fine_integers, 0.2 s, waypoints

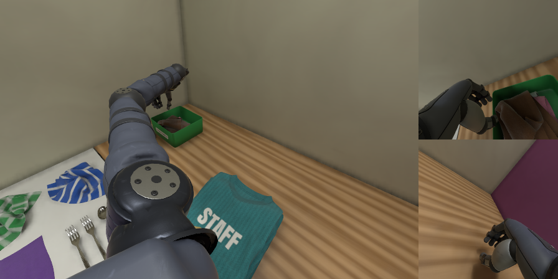R 419 -320 72, 25 -4 -97, 96 -13 26, 22, tips 15 28 124, 21 66 125, 4 66 125, -12 66 121, -28 68 110. L 233 879 194, -4 5 -100, 63 -78 -7, 31, tips 15 -24 125, 21 -69 125, 4 -70 125, -12 -70 121, -27 -71 109. Base. Head 63 39. Camera 89 76 601, 35 69 -63, 89 -45 0
41894,-32013,7240,22135,19258,2475,2233,1478,2827,12412,2054,6561,12528,423,6559,12510,-1228,6557,12136,-2770,6755,10957,23261,87852,19448,-29018,-10269,248,3055,1538,-2393,12463,2103,-6922,12530,372,-6973,12504,-1238,-6966,12146,-2728,-7141,10949,0,0,0,10998,6814

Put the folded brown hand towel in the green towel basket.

41908,-32024,7318,22079,19270,2535,2229,1495,2761,12401,2056,6556,12529,430,6591,12518,-1291,6567,12109,-2866,6863,10939,23692,87057,19787,-29443,-9987,156,3104,1535,-2403,12463,2080,-6968,12532,417,-7007,12545,-1223,-6927,12139,-2728,-7158,10949,-1,0,-1,10876,6819
